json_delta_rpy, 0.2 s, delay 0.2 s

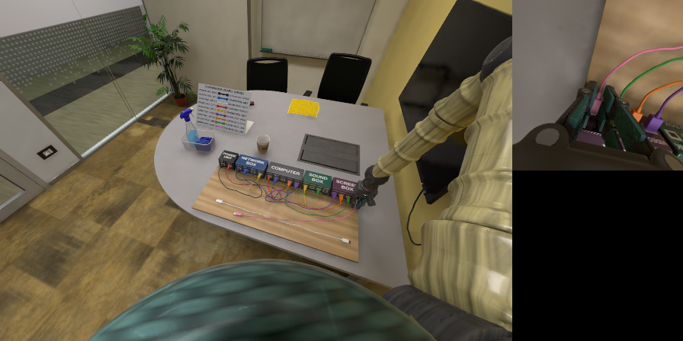R 555 -586 63, 3 -5 -100, 48 88 -3, 14. Camera 130 -11 887, 65 -10 -75, -15 -99 0

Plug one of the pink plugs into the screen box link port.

{"arm": {"position": {"x": 1.0, "y": -1.3, "z": 2.1}, "rotation": {"roll": 1.0, "pitch": 2.1, "yaw": -0.2}, "grip": 0.00}}
